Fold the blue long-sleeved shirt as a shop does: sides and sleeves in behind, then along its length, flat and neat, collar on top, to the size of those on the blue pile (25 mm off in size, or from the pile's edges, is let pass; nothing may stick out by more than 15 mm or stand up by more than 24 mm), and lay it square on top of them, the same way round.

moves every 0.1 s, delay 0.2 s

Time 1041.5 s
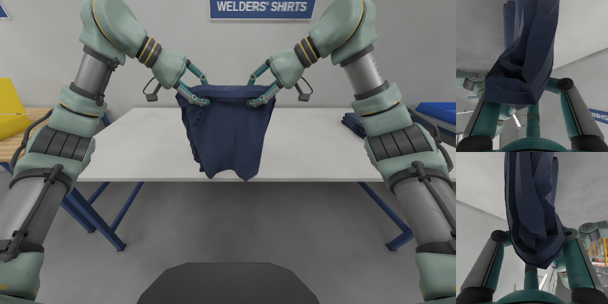C536 R518533373432567530436467430007t500492645i518510649m494500646e591546321 L484533372568567530436533570005t500509646i515491648m494501646e413547322 E500536

B514443500
B515439501
B516435501
B516432501
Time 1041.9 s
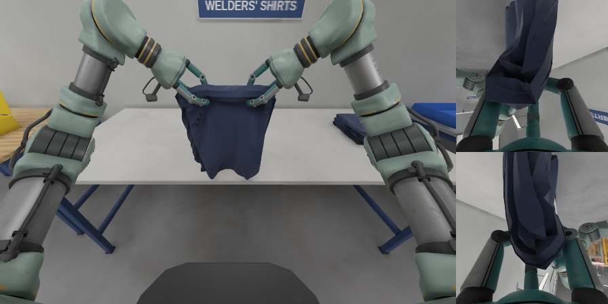C536 R520537363432567530436467430007t500492645i518510649m494500646e594550312 L486538363568567530436533570005t500509646i515491648m494501646e416551313 E500536

B517429500
B518428500
B518427501
B518428501
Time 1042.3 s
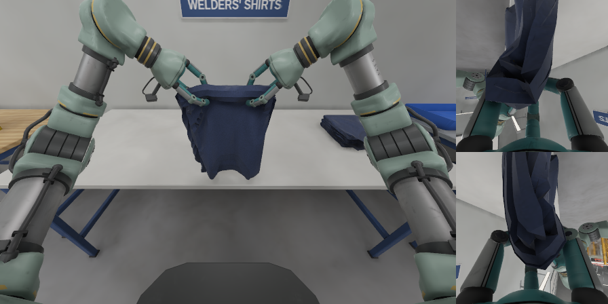C536 R519536367432567529437466430007t500492645i518510649m494500646e592549317 L485537366568567531436533569005t500509646i515491648m494501646e414550315 E500536

B517429501
B517431500
B516433501
B515436501
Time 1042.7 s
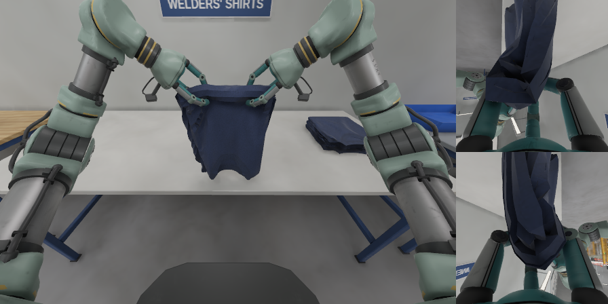C536 R522534366432567530437466430007t500492645i518510649m494500646e595547315 L488534366568567530436533570005t500509646i515491648m494501646e416548315 E500536

B514441501
B513446500
B512452500
B511458500
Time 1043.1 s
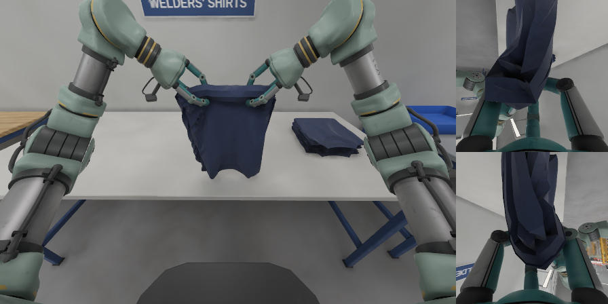C536 R516531369432567530436466431007t500492645i518510649m494500646e588544318 L482531369568567530436533570005t500509646i515491648m494501646e409545319 E500536

B509465501
B507472501
B505479500
B503487500
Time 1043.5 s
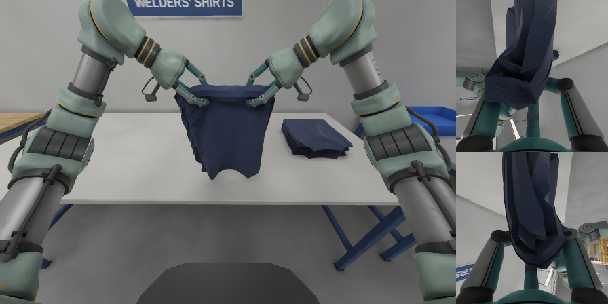C536 R520530366432567530436466431007t500492645i518510649m494500646e592542314 L486530366568567530437533570005t500509646i515491648m494501646e413544316 E500536

hold
hold
hold
L499499499 B500500500
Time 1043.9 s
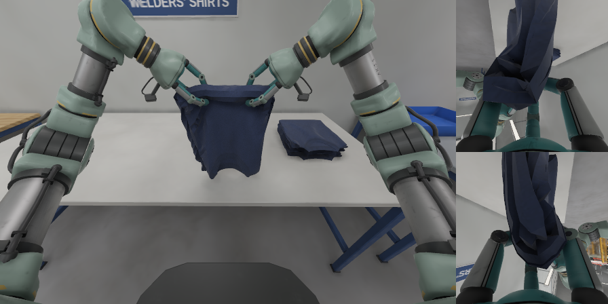C536 R514534366432567529437466430007t500492645i518510649m494500646e586546316 L480534366567567531436533569005t500509646i515491648m494501646e407548315 E500536

hold
R503499499
hold
hold
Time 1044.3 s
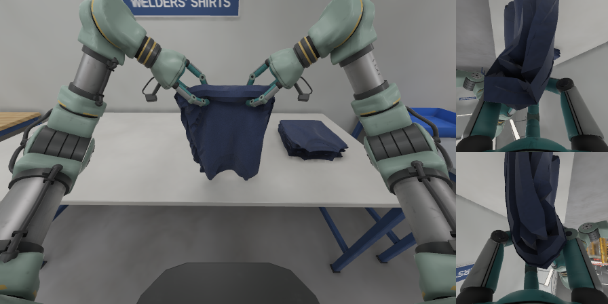C536 R514534367432567529437467430007t500492645i518510649m494500646e588546316 L480534366568567531436533569005t500509646i515491648m494501646e409548316 E500536

hold
hold
L500498498
hold
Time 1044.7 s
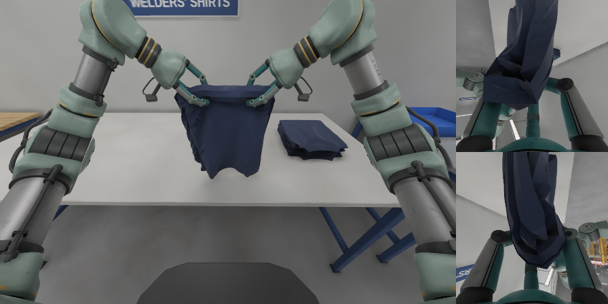C536 R514534367432567529437466430007t500492645i518510649m494500646e587546316 L480534366568567531436533569005t500509646i515491648m494501646e409548316 E500536

hold
hold
hold
hold
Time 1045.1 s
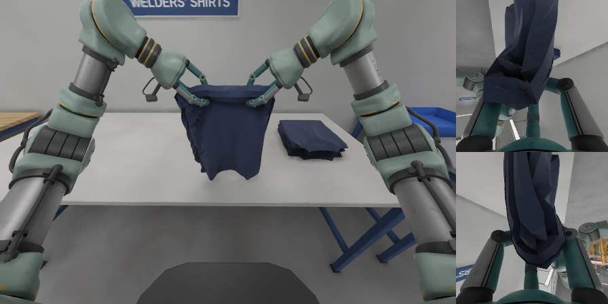C536 R514534367432567529437466430007t500492645i518510649m494500646e587546316 L480534366568567531436533569005t500509646i515491648m494501646e409548316 E500536

hold
hold
hold
hold
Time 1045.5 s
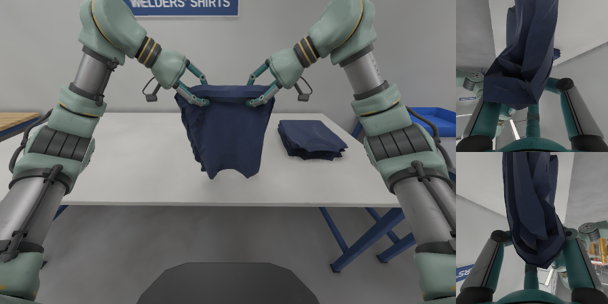C536 R514534367432567529437466430007t500492645i518510649m494500646e587546316 L480534366568567531436533569005t500509646i515491648m494501646e409548316 E500536

hold
hold
hold
hold
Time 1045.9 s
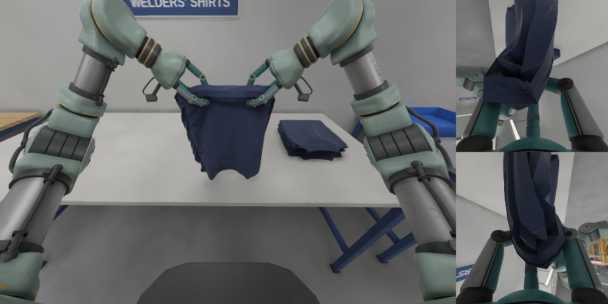C536 R514534367432567529437466430007t500492645i518510649m494500646e587546316 L480534366568567531436533569005t500509646i515491648m494501646e409548316 E500536

hold
hold
hold
hold
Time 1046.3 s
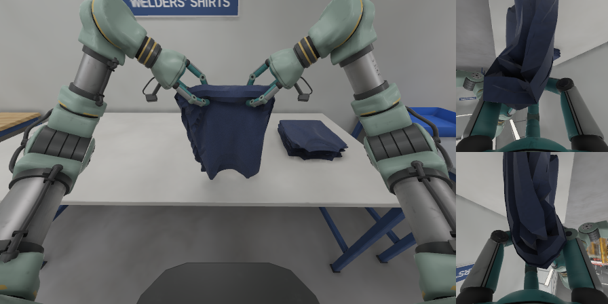C536 R514534367432567529437466430007t500492645i518510649m494500646e587546316 L480534366568567531436533569005t500509646i515491648m494501646e409548316 E500536

hold
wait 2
B500499500
B501494500
B502486500
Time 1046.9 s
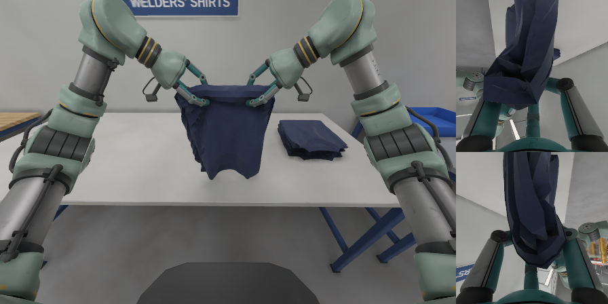C536 R514534367432567529437466430007t500492645i518510649m494500646e587546316 L480534366568567531436533569005t500509646i515491648m494501646e409548316 E500536

B503477500
B503468499
B504459499
B505451499
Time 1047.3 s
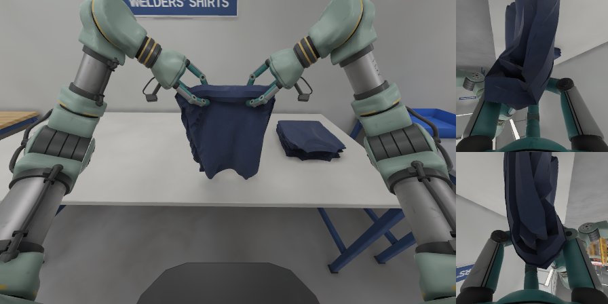C536 R518533367432567530436467431007t500492645i518510649m494500646e592545316 L484533367568567530437533570005t500509646i515491648m494501646e413547317 E500536

B507445500
B507440499
B507435499
B508431499
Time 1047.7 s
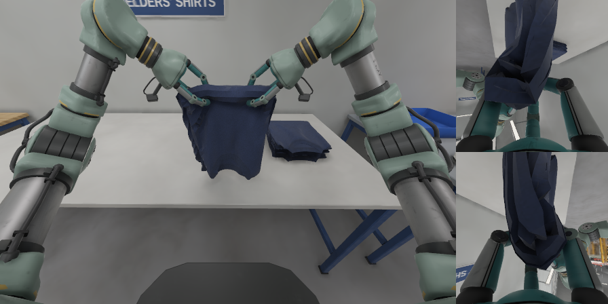C536 R524534368432567530436467431007t500492645i518510649m494500646e597547317 L491534368568567530437533570005t500509646i515491648m494501646e419548319 E500536

B508429499
B508428499
B508428499
B508429499
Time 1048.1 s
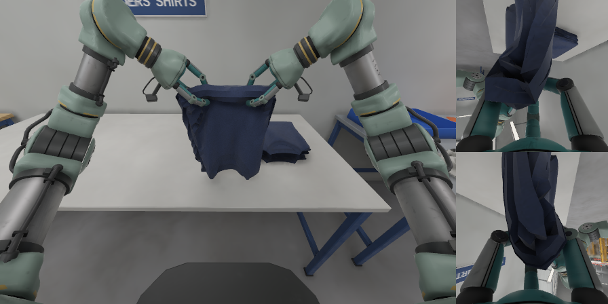C536 R523531369432567530436467430007t500492645i518510649m494500646e596543318 L489531369568567530436533570005t500509646i515491648m494501646e417545319 E500536

B508431498
B508435499
B507439499
B506445499
